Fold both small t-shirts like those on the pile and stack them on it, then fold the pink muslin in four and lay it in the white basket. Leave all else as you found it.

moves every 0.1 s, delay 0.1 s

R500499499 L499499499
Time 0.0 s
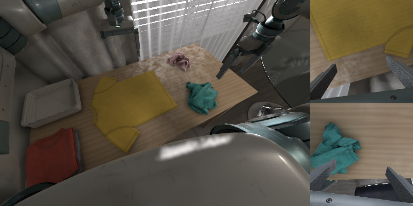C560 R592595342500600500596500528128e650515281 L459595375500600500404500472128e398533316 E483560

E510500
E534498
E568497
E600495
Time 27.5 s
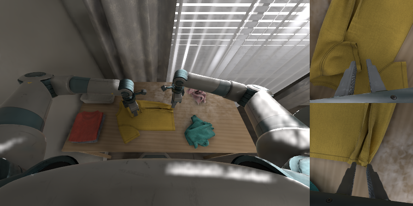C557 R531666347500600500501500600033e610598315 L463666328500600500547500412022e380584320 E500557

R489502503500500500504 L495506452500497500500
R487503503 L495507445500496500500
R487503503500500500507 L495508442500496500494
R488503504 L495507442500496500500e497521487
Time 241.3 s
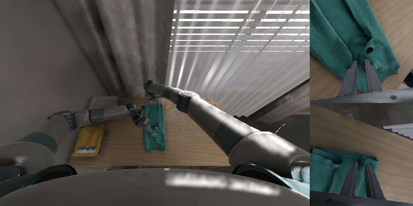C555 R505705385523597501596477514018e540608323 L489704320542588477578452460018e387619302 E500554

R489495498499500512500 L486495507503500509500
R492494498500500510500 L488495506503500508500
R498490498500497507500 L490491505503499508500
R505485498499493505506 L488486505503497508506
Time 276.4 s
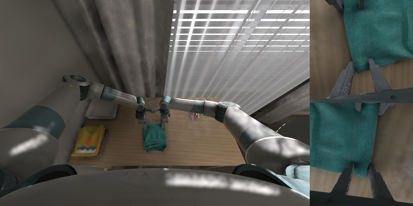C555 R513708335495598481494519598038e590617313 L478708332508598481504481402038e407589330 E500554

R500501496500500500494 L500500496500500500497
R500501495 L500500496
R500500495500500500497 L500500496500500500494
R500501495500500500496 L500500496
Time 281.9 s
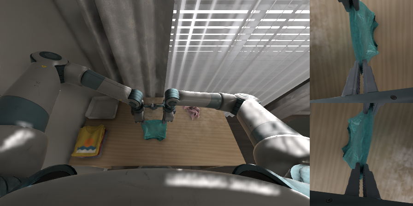C555 R514666326491600499499501600008e604602316 L479666325506600498501498400008e399560334 E500554

R505465505501507502500 L505465513502507501500
R505472505501510502500 L505472514501510502500
R506479505501512502500 L507478515501512502500
R508483506501513502500 L509482518501513503500e517480506
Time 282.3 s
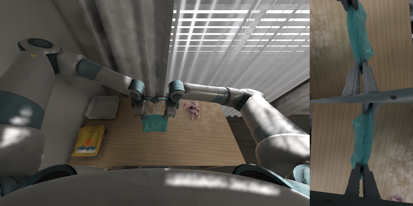C555 R515656328489599501507500600008e606598317 L480656329505600500494500400008e400553334 E500554

R510484507501514502500 L512484521501513503500
R511484507501514502500 L515485524501514503500
R512486507501514502500 L516487525501514503500
R513486509501514503500 L518486527501514502500
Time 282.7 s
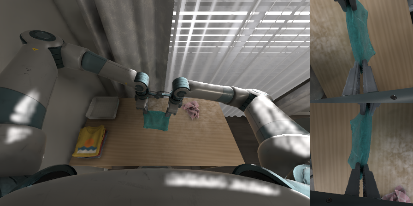C555 R519651330487599504525499597008e611597315 L485652338501600500476500403008e408548337 E500554

R514487510501514503500 L519486529501514502500
R515488510501514503500 L520487530501514502500
R514489510501513502500 L521489529501514503500
R513491510501513502500 L520491527502514502500
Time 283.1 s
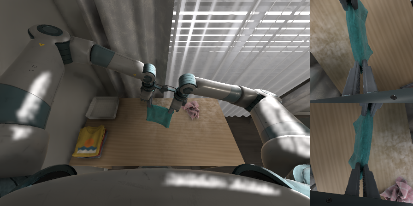C555 R523648334484599507539499592008e615595312 L491647347498600500462500408008e414545338 E500554

R512492510501513502500 L519492524502514502500
R511493510502514502500 L518493523502513502500
R511493510502514502500 L518494523502513502500
R510494511502514502500 L519494523503513502500
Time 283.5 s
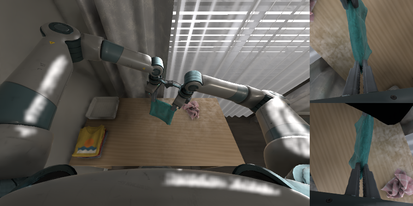C555 R528645338483598512555499584007e620594309 L499645357496600503445500416008e425545340 E500554

R511494511502514502500 L520494523503514502500
R511494512502514502500 L522494523503514502500
R512494512503514502500 L523495524503514501500
R512495513503514502500 L524495525503514501500
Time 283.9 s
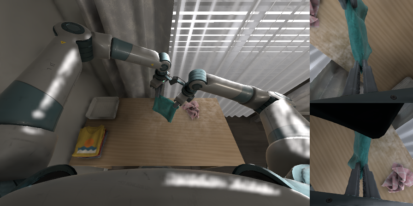C555 R532643342483597516567499575007e623594307 L505643364494600506434500425008e432545341 E500554

R512495514502514502500 L524495525502514502500
R512495515502514502500 L525495525502514502500
R513495515502513502500e507498498 L526496526503514502500
R514496515503513501500e507498498 L527496527503514501500e537508497
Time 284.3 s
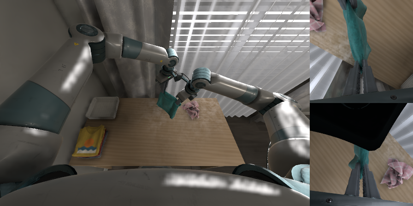C555 R536642347484596521578499562007e625593305 L514642373493599509422500437008e442546341 E500554

R514496514502513501500 L527497526503513502500
R511496513502512501500 L524496523503511501500
R508498509501509501500 L518498516502509501500
R504499505501505501500 L510498509
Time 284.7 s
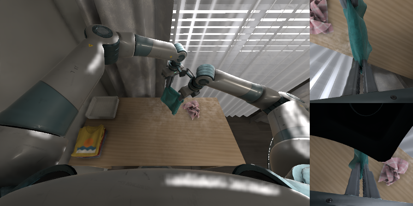C555 R541639352486596526587499549007e627591304 L523639383493599512413500450008e454547339 E500554

hold
R499499500501501500500 L499499500501501500500
L499499499
hold
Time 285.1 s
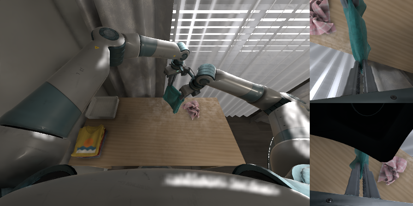C555 R542639354486595527589500546007e628591303 L526639385493599513411500454007e458548339 E500554

hold
hold
hold
R499498498
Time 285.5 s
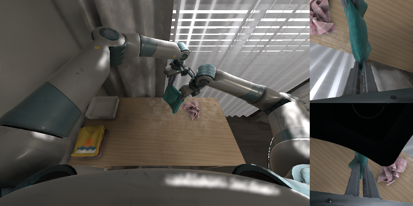C555 R542639354486595528589500545007e628591303 L526639385493599514411500454007e458548339 E500554

hold
hold
hold
hold
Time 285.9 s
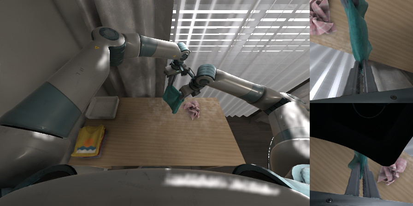C555 R542639354486595528589500545007e628591303 L526639385493599514411500454007e458548339 E500554

hold
hold
hold
hold
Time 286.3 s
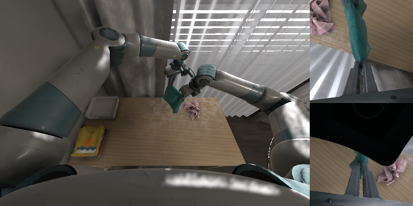C555 R542639354486595528589500545007e628591303 L526639385493599514411500454007e458548339 E500554

hold
hold
hold
B500500502
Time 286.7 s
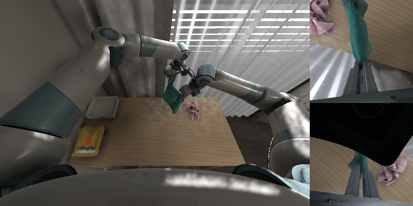C555 R542639354486595528589500545007e628591303 L526639385493599514411500454007e458548339 E500554

B500500508
R499499499 B500500517
B500499526
B500499535
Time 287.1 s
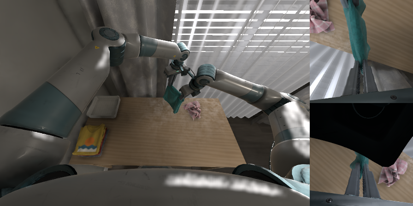C555 R542639354486595528589500545007e628591303 L526639385492599514411500454007e457548339 E500554

B500499544
B500499551
B500499558
B500499564
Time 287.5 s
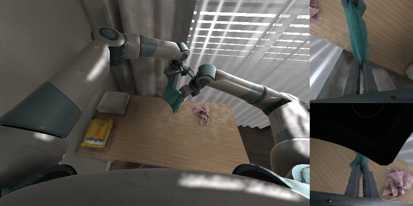C555 R542639354486595528589500545007e628591303 L526639385493599514411500454008e457548339 E500554

B499499570
B499499574
B500499578
B500499580
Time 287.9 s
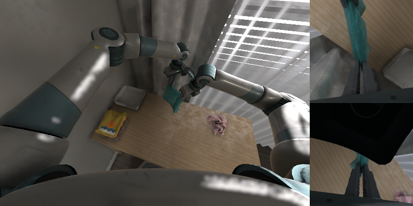C555 R542639354486595528589500545007e628591303 L526639385493599514411500455007e457548339 E500554

B500499582
B500498582
B500498582
B500499580
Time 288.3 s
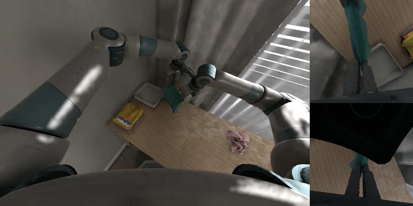C555 R542639354486595528589500545007e628591303 L526639385493599514411500455007e458548339 E500554

B500499577
B499499573
B499499569
B500499564
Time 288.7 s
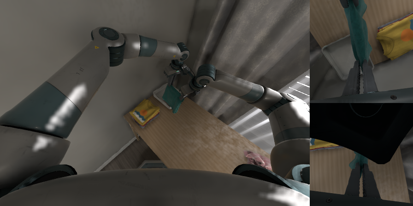C555 R542639354486595528589500545007e628591303 L526639385493599514411500455007e458548339 E500554

B500499557
B500499550
B500499542
B500499534
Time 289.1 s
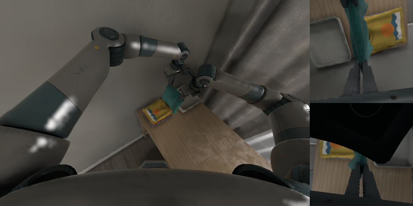C555 R543639354487595528589499545007e627591305 L527639385493599514411500455007e456548338 E500554

B500499525
B500500516
hold
hold
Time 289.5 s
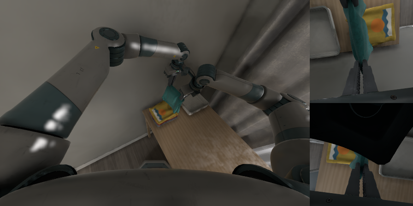C555 R543639354487595528589499545007e628591303 L527639385493599514411500455007e458548339 E500554

hold
hold
L498499499
hold
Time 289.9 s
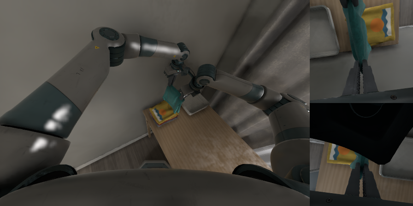C555 R542639354486595528589500545007e628591303 L526639385493599514411500455007e458548339 E500554

hold
hold
hold
hold
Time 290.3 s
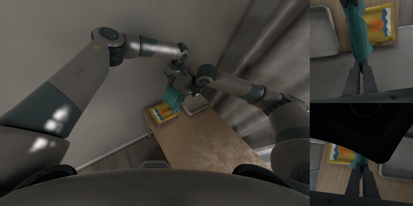C555 R542639354486595528589500545007e628591303 L526639385493599514411500455007e458548339 E500554

hold
hold
hold
hold
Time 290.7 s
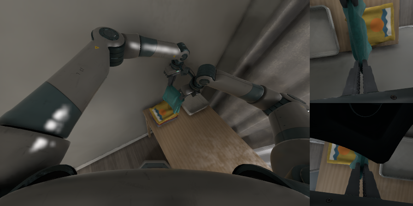C555 R542639354486595528589500545007e628591303 L526639385493599514411500455007e458548339 E500554

hold
hold
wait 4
R502499501 L502499500
R507499503501500499500 L506499503501500499500
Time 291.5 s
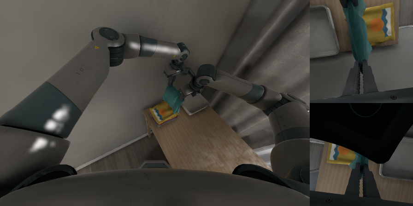C555 R542639354486595528589500545007e628591303 L526639385493599514411500455007e458548339 E500554

R513499506501501498500 L513499506501500497500
R517499509502501497500 L517499508502500496500
R519499511502501496500 L519499509503500496500
R519499511502501496500 L520499510503500496500
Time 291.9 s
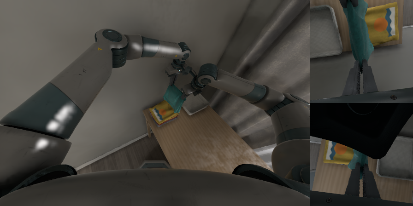C555 R546639356488595529590497544007e630590302 L530639387495599514411502455007e461549338 E500554

R519500510503501495500 L520500510503501495500
R520502510503502495500 L519502510503501494500
R518508508503502494500 L517508508504501494500
R514513507503502495500 L514513507504500494500
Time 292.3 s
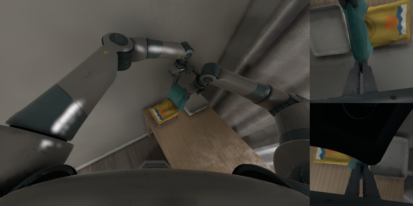C555 R553640360494595532590491543007e632589300 L537640391501598517411508456007e465552337 E500554

R508517504503501495500 L509517504503500495500
R504519502502501496500 L504519502502500496500
R501521500502501497500 L501521500502501497500
R500521499502501497500 L499521500502501497500
